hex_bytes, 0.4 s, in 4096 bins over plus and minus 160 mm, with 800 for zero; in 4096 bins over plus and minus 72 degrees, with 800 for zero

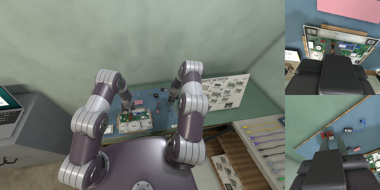R 236 799 491, 0 100 0, -25 0 -97, 30. L -105 795 394, 0 100 0, 99 0 15, 11. Base. Camera 853, 0 81 58, 100 0 0

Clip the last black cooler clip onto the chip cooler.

800800800800800800AEA7F680081A800800800FFF800800800
